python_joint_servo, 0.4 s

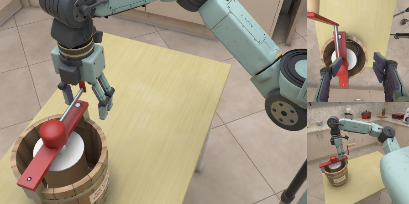R joints 12 121 -74 87 -59 104 160, 602 309 333, 1 1 -100, -97 -23 -1, 75. Torso joints 595. Base. Camera 222 649 887, 35 -56 -75, -85 -53 0
arm.servo_j([0.213, 2.112, -1.295, 1.517, -1.032, 1.823, 2.796])
arm.gripper.move(0.075)
torso.move(0.595)
base.move(0.000, 0.000, 0.000)

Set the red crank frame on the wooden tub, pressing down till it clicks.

arm.servo_j([0.343, 2.142, -1.157, 1.751, -0.917, 1.802, 2.955])
